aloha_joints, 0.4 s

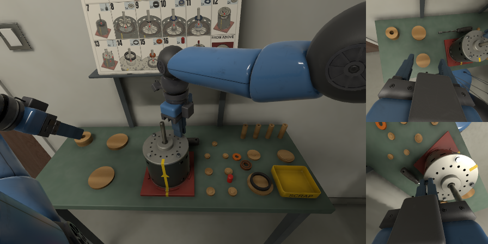R joints -40 39 43 -1 -82 166, 511 149 944, 1 -1 -100, -81 58 -1, 9. L joints 48 4 103 33 -93 -64, 453 446 1026, 53 -22 -82, -39 -92 0, 66. Torso joints 844. Base. Camera 105 140 1314, 77 -1 -64, -5 -100 -5
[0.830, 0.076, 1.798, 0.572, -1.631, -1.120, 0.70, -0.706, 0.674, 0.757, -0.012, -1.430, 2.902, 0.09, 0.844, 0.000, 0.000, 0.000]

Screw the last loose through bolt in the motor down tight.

[0.830, 0.076, 1.798, 0.572, -1.631, -1.120, 0.70, -0.706, 0.668, 0.765, -0.013, -1.431, 2.936, 0.25, 0.844, 0.000, 0.000, 0.000]
